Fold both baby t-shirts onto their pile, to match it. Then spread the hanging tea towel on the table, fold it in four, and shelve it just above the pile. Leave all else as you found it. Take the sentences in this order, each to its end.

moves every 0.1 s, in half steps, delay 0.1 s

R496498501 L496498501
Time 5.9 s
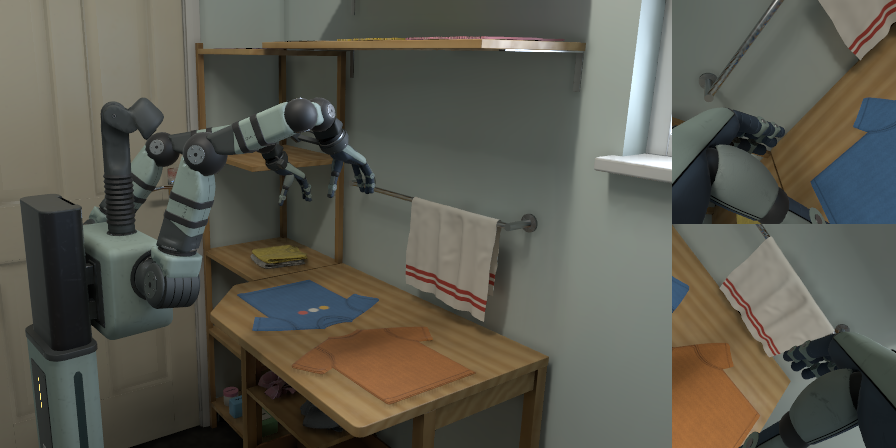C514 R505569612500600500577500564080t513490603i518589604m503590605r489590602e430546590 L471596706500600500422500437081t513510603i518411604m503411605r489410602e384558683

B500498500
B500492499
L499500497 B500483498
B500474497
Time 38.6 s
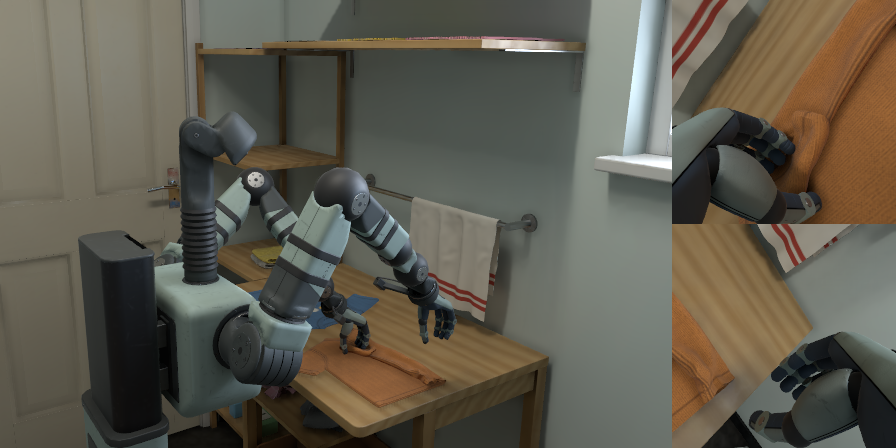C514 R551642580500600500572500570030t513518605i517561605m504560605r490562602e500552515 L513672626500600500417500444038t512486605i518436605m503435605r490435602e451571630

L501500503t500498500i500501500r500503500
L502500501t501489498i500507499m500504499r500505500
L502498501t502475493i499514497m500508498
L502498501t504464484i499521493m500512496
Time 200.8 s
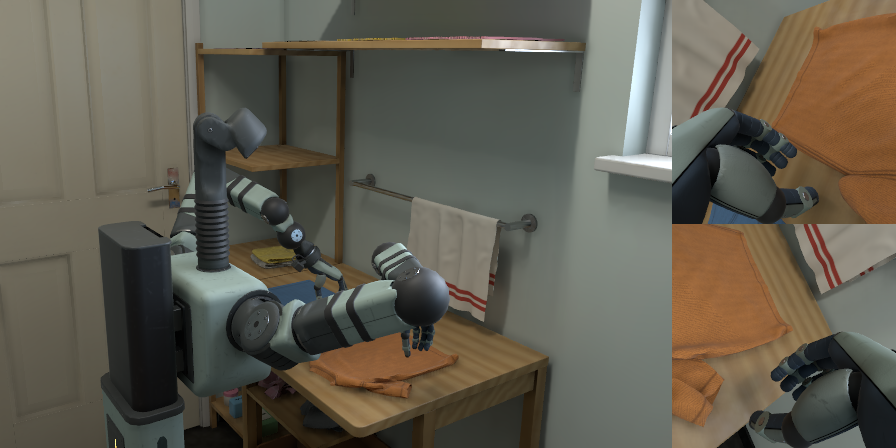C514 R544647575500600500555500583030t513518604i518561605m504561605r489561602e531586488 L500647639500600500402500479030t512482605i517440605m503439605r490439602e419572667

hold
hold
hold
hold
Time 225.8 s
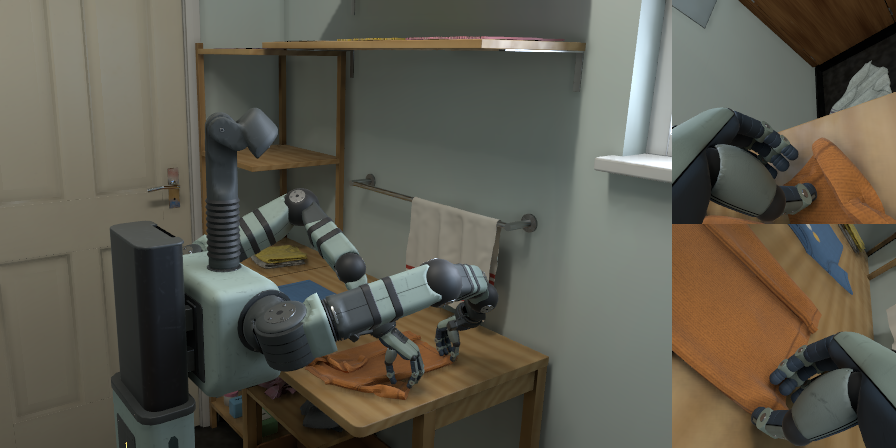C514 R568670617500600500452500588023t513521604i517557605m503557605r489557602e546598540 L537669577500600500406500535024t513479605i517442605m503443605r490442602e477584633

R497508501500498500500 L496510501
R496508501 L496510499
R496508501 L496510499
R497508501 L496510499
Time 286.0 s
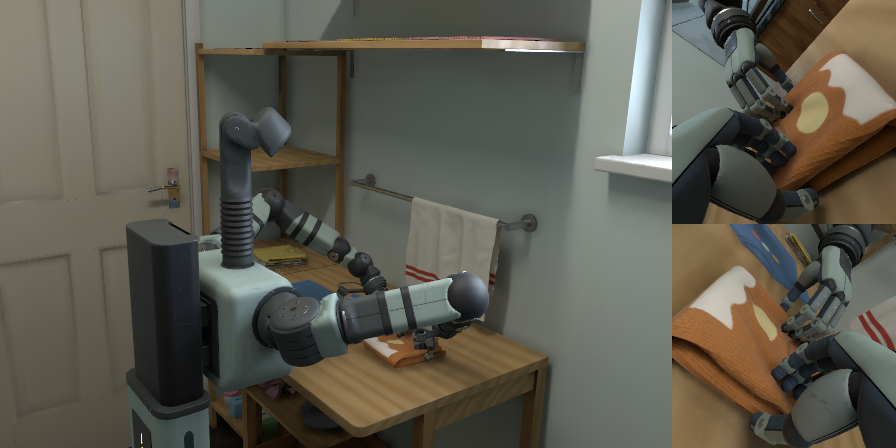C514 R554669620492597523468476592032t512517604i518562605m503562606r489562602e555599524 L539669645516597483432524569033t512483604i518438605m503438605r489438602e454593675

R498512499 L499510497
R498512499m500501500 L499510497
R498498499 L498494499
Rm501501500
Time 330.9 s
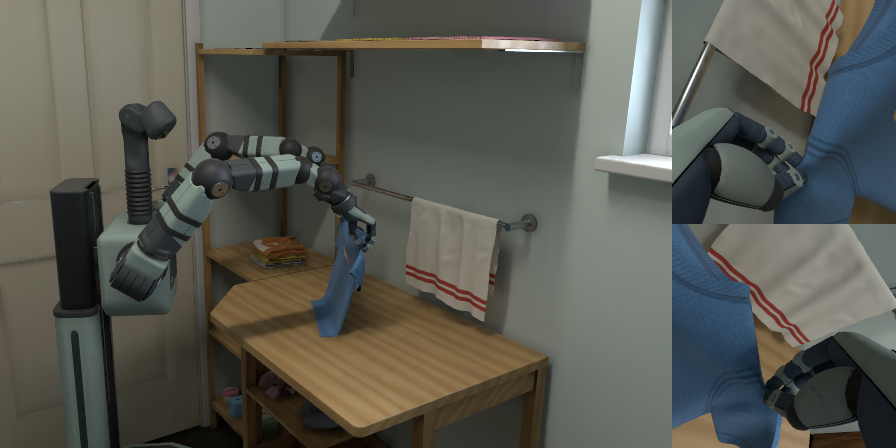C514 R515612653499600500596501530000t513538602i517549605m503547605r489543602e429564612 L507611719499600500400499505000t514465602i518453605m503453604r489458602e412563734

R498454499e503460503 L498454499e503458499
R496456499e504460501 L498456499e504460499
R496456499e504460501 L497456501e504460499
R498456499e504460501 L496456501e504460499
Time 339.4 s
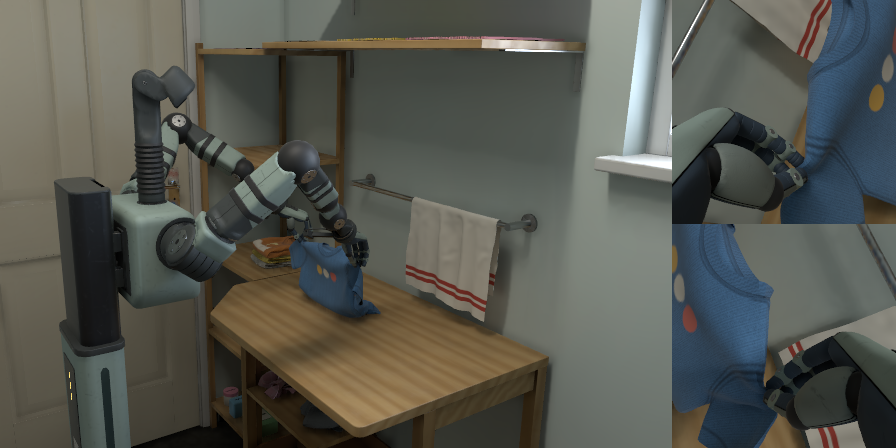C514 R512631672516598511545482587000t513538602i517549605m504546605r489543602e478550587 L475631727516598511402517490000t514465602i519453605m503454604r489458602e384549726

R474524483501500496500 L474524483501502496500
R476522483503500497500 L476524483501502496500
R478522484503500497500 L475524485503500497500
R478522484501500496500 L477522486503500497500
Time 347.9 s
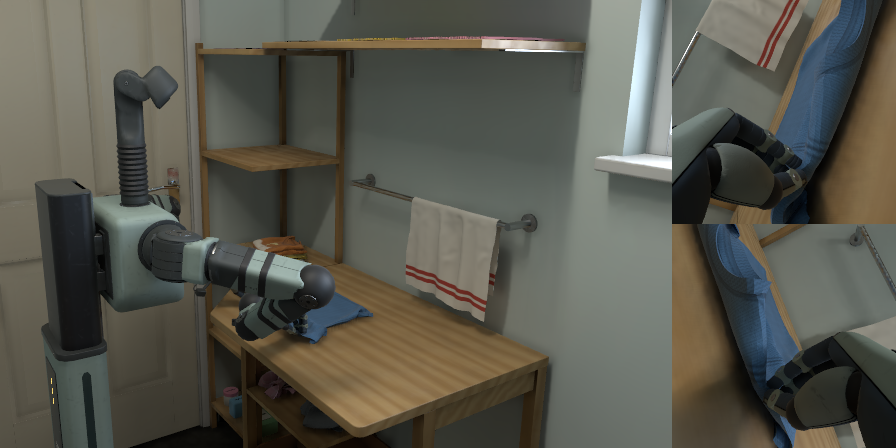C514 R476669647539588526538458583000t513538602i517549605m504546605r489543602e487612569 L438669703539588527409542495000t512465603i516453606m503455605r489460602e369613742

R497466497e502462501 L498466499e502464501
R497462497e500460500 L498462499e502460501
R496468499e499466502 L497468497e502466501
R496482499
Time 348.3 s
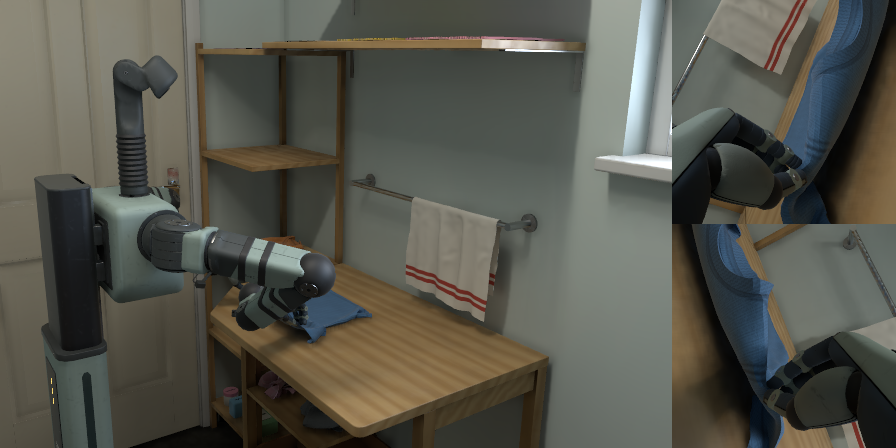C514 R476662647539588526538458583000t513538602i517549605m504546605r489543602e488605569 L438662703539588527409542495000t512465603i516453606m503455605r489460602e368607742

L499496497
R498500499
hold
hold
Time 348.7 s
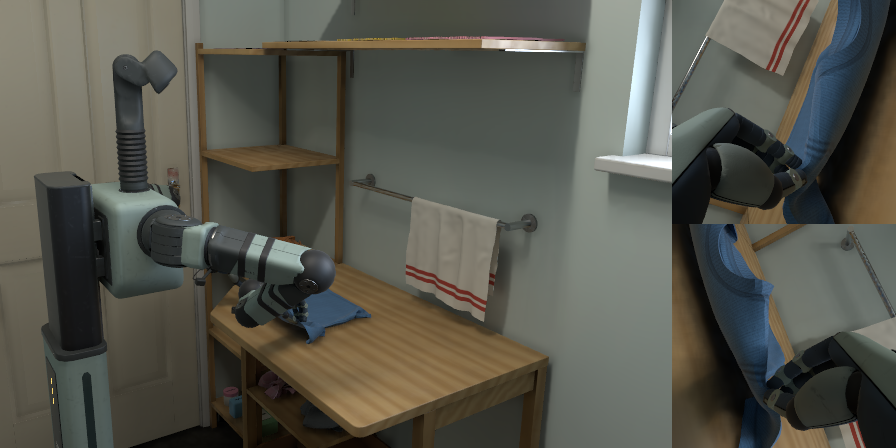C514 R476661647539588526538458583000t513538602i517549605m504546605r489543602e487604570 L438661702539588527409542495000t512465603i516453606m503455605r489460602e369605742

hold
hold
R496500501499500502500 L499500496499500502500
R492502504499500504500 L501502492497498503500
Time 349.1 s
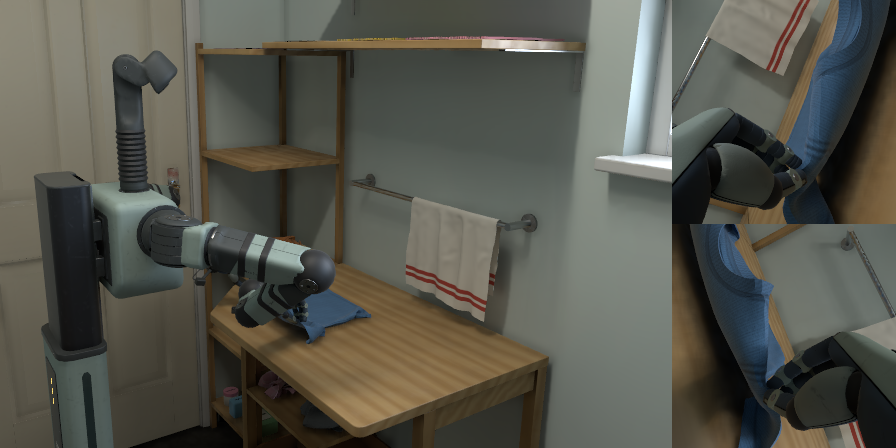C514 R476661647539588526538459583000t513538602i517549605m504546605r489543602e487604570 L438661702539588526409542495000t512465603i516453606m503455605r489460602e369605742

R490504505498500506500 L500504487496498505500
R488506504496502505500 L501504485496500505500
R488506504496502505500 L503504486496500505500
R487506506496502507500 L501508484496498507500
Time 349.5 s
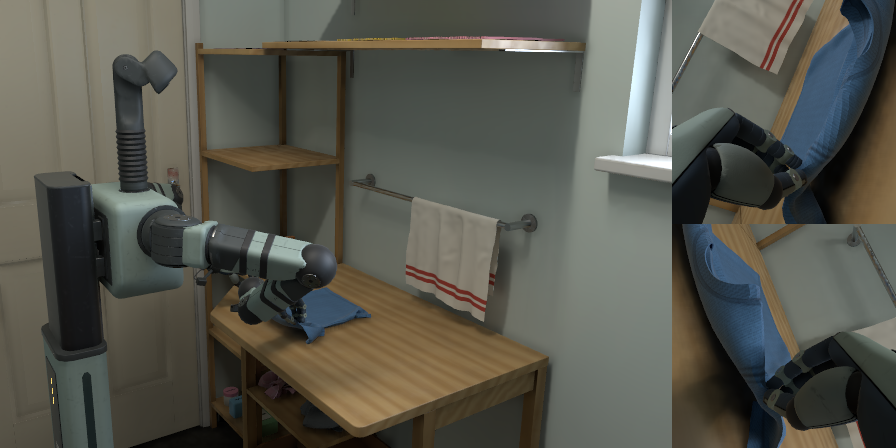C514 R474662648536590525540461583000t513538602i517549605m504546605r489543602e488601572 L439662701536590525408539493000t512465603i516453606m503455605r489460602e371604742

R487508508496502507500 L502510482496498507500
R487508506496502507500 L501510484496500507500
R486510504 L499510485496500507500
R487510502499502504500 L498510487496498505500
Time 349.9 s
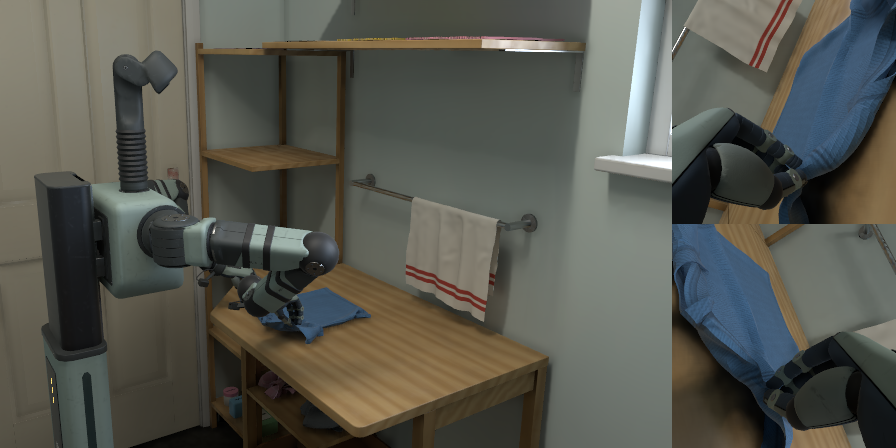C514 R472664650531593521543466584000t513538602i517549605m504546605r489543602e489596576 L440665697531593521406533492000t512465603i516453606m503455605r489460602e375600741

R484514503498502506500 L499512485497498503500
R486512504 L499512485497498501500
R489512502499500502500 L496512486497498503500
R489512502497500503500e501496511 L496514488
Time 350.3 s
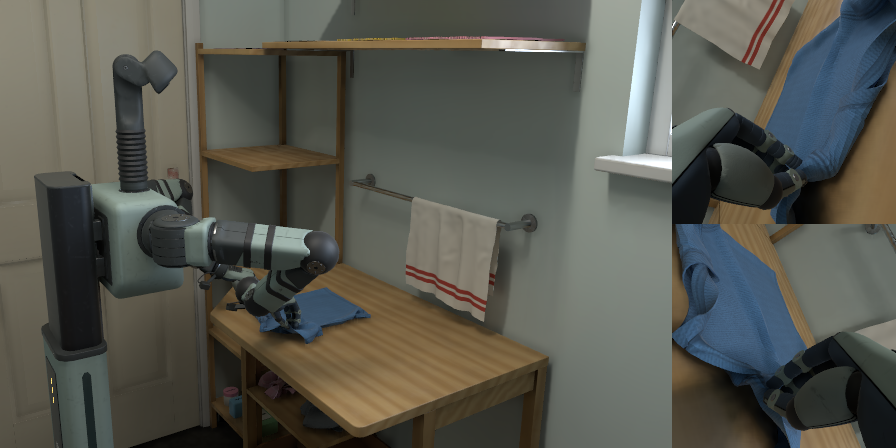C514 R469667651528594520545469584000t513538602i517549605m504546605r489543602e489596579 L440667695528594520405531489000t512465603i516453606m503455605r489460602e379600740

R489510502e501492509 L499510491499500502500
R492508499499502502500e502498507 L496510492497500501500
R492508497
L496500494
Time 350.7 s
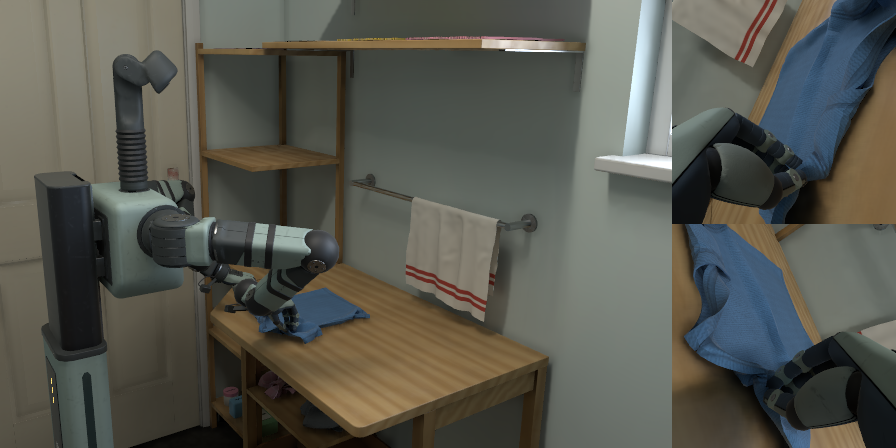C514 R468669652527595518546471584000t513538602i517549605m504546605r489543602e489596581 L440670693527595519405529488000t512465603i516453606m503455605r489460602e381600739

R495500496
L497500497
hold
hold
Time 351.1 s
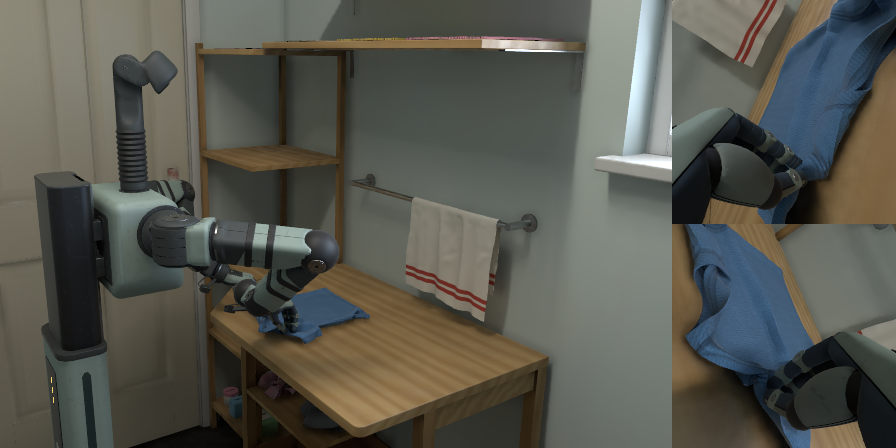C514 R468670652527595518546471584000t513538602i517549605m504546605r489543602e489597582 L440670693527595518405529488000t512465603i516453606m503455605r489460602e381600739

hold
hold
hold
R497500497 L495500496
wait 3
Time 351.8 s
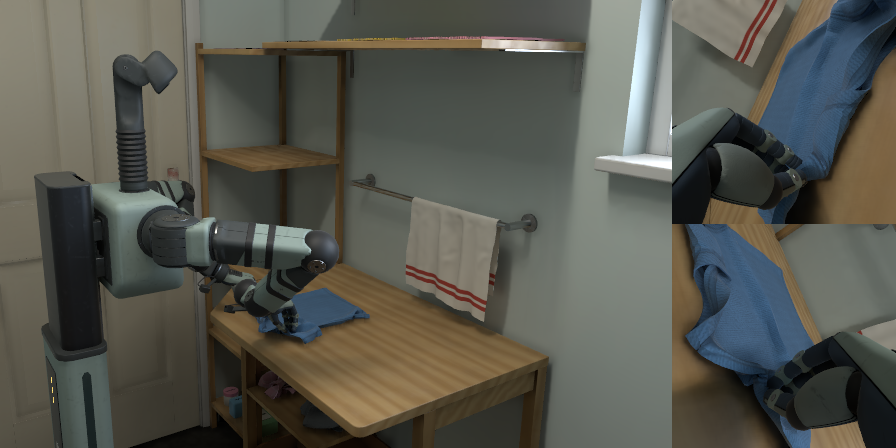C514 R468670652527595518546471584000t513538602i517549605m504546605r489543602e489597582 L440670693527595518405529488000t512465603i516453606m503455605r489460602e381601739

hold
R504492495 L496494505503500499500
R511486491501498498500 L496488511
R514482490501498496500 L497482516503502497500
R515482488501498496500 L496480518
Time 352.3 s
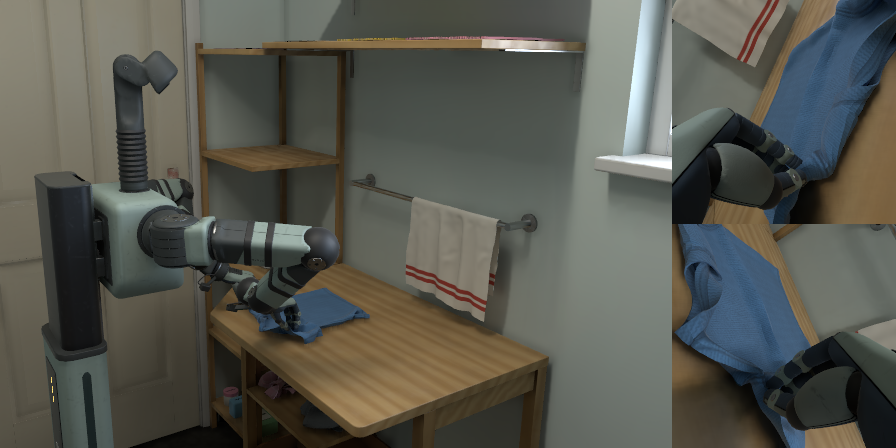C514 R469668652527594519545470584000t513538602i517549605m504546605r489543602e489594579 L440669694527594519405530489000t512465603i516453606m503455605r489460602e379599740

R518480491 L497480520503502499500
R520480492501498496500 L499478521503502499500
R521478494501498496500 L502478520503502497500e473468504
R520476496501498496500 L504476518503502497500
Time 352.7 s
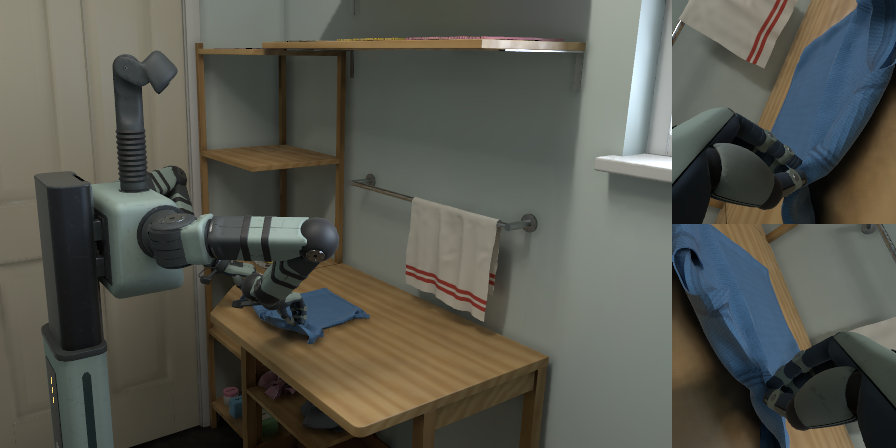C514 R474664650530593520543468585000t513538602i517549605m504546605r489543602e489588574 L441664700529593521405531491000t512465603i516453606m503455605r489460602e374590742

R521474501501498496500 L509474518503502497500
R520474505501498496500 L511472517
R523472508503500497500e493464496 L515472518503500497500
R526468511503500497500e491466497 L519470519
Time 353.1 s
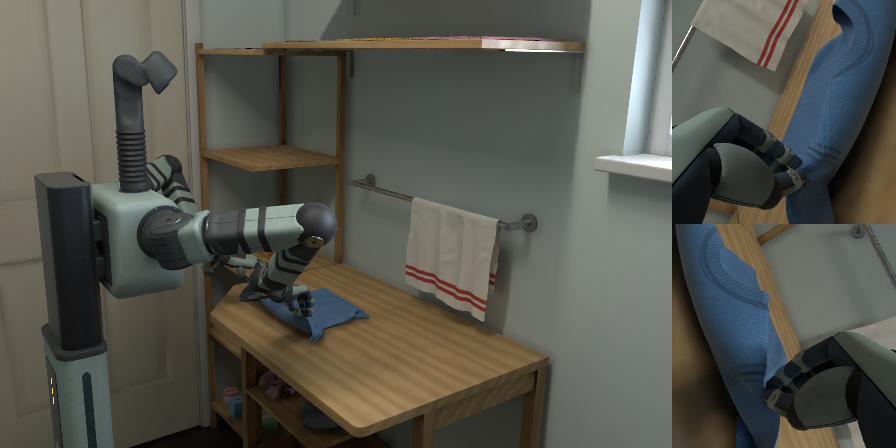C514 R479658651532592521541466585000t513538602i517549605m504546605r489543602e488579571 L443658704532592522406534493000t512465603i516453606m503455605r489460602e371582742

R528468512501500496500e491460501 L521468520503500497500
R529466514501500496500e490458505 L522466522503500497500
R529466514503500497500e489462507 L522466522501500496500
R528464516503500497500e489466507 L524466521501500496500
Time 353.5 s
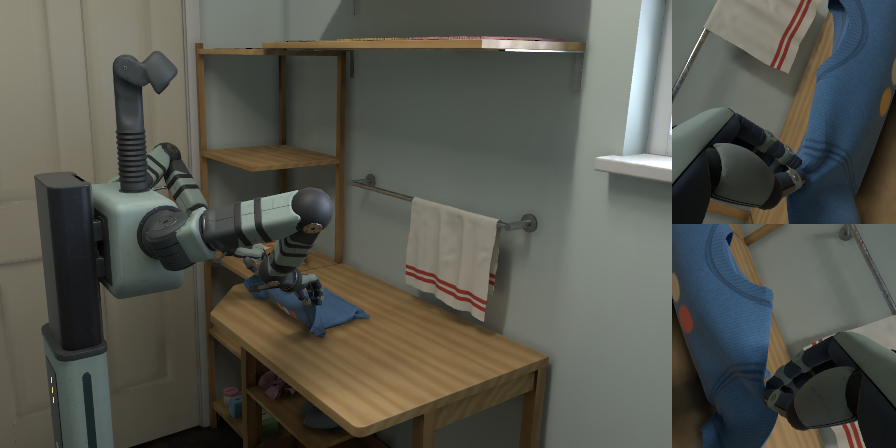C514 R485651654534591523540464584000t513538602i517549605m504546605r489543602e486571571 L448651708534591524407536494000t512465603i516453606m503455605r489460602e371572740

R530464519501500496500 L527464520503500497500
R531464519501500496500 L527464520503498497500
R531462519503500497500 L529462520
R530462519 L529462520501500498500
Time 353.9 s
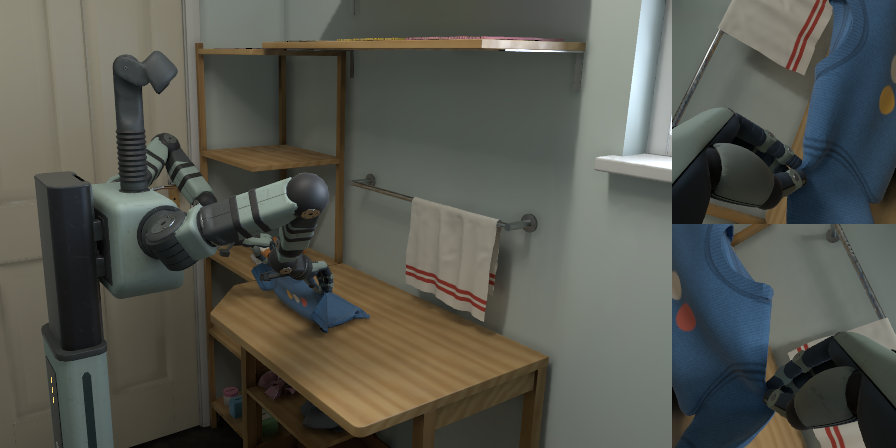C514 R492644658536590524539462584000t513538602i517549605m504546605r489543602e483564572 L454644713536590525408538494000t512465603i516453606m503455605r489460602e371565737

R530462519501502498500 L529462520503500499500
R529462520501500498500 L527462520503500499500
R529462520501500498500 L529462520
R530462519 L529460520501500498500
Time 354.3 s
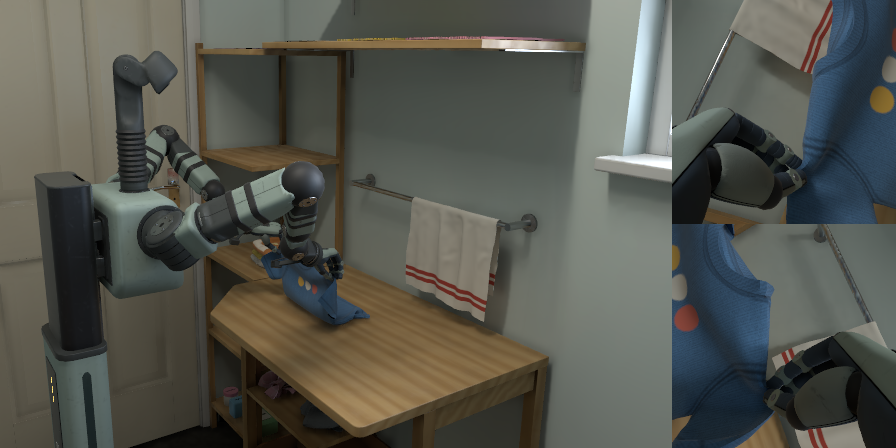C514 R498636662537590525539461583000t513538602i517549605m504546605r489543602e481559573 L461636717537589526408539494000t512465603i516453606m503455605r489460602e372558734

R530460519501500498500 L529460520e499490496
R529460520 L529462520501500498500e501492496
R531462521501500498500 L529462520
R531462521503500499500 L529460520503500499500
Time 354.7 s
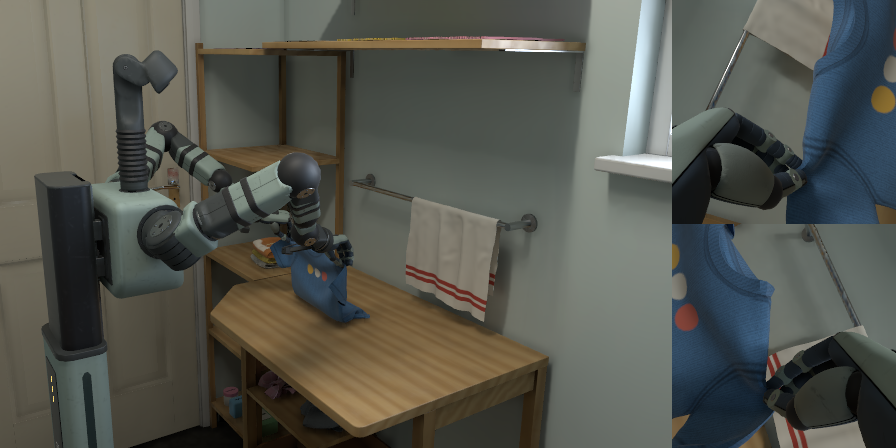C514 R505628667537589525538460583000t513538602i517549605m504546605r489543602e479554575 L467628722537589526409540494000t512465603i516453606m503455605r489460602e372555733

R530460519 L530460519
R530460519501500498500 L528460518501500498500
R530462519 L527462520
R527462520501500498500e499498510 L527462520501500498500
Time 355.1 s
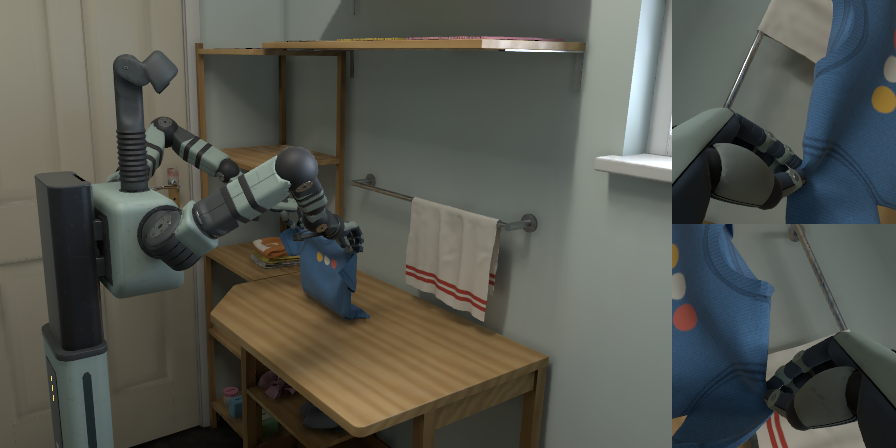C514 R512620671538589526538459583000t513538602i517549605m504546605r489543602e478551576 L474620726538588527409541495000t512465603i516453606m503455605r489460602e373552731

R527460520 L528460518
R528460516 L526458517
R526456517 L526456517
R524456517 L524456517
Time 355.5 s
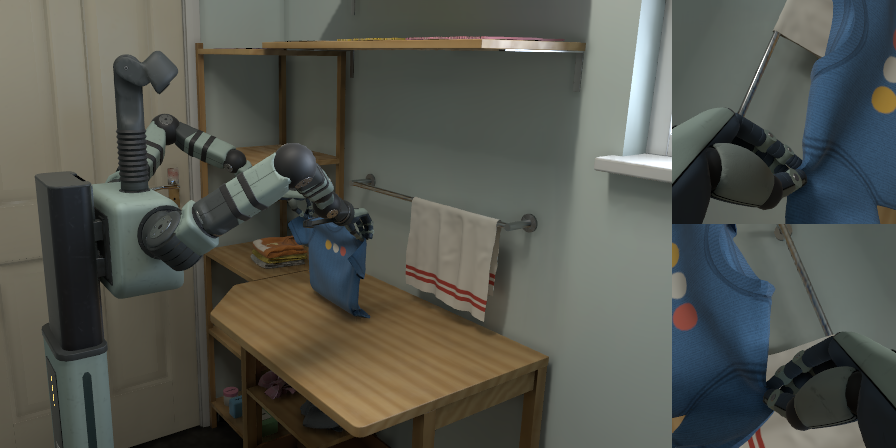C514 R518612676538589526538459583000t513538602i517549605m504546605r489543602e477550578 L480612730539588527409541495000t512465603i516453606m503455605r489460602e375550728

R524456517 L524456517
R525458515 L524458517
R525462515 L522462516
R524464517 L522466516
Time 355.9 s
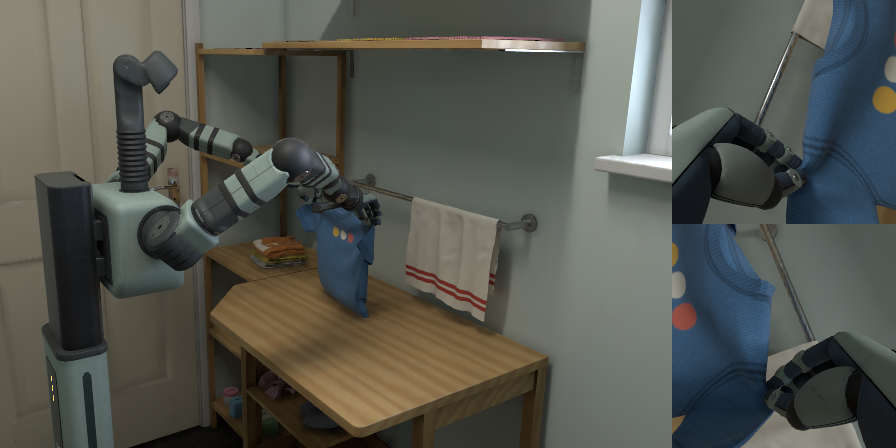C514 R523603679538589526538459583000t513538602i517549605m504546605r489543602e475548581 L486603734539588527409541495000t512465603i516453606m503455605r489460602e377547726

R522468516503502499500 L522468516
R520472515 L522472516
R521480513500500500500 L520478515
R523484514 L521484513
